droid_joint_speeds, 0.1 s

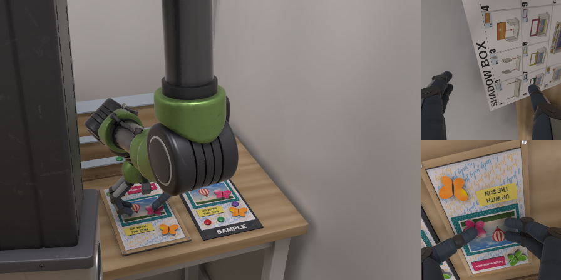R joints -23 -16 92 -36 -88 -69, 328 -180 8, 0 5 -100, -13 99 5, 41, tips 0 -29 129, 12 29 131, -12 28 131. L joints 17 6 114 -13 -113 -19, 553 395 286, 67 23 -71, -74 9 -66, 126, tips 0 75 145, 12 -74 147, -12 -74 147. Torso joints 788. Camera -584 -170 740, 85 -14 -51, -13 -99 5

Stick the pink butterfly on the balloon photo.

[-0.01, 0.01, -0.03, 0.00, 0.00, 0.02, 0.68, 0.000, 0.000, 0.000, 0.000, 0.000, 0.000, 0.000, 0.000, 0.000, 0.00, 0.00, -0.01, 0.00, 0.00, 0.00, 0.00, 0.000, 0.000, 0.000, 0.000, 0.000, 0.000, 0.000, 0.000, 0.000, 0.000]
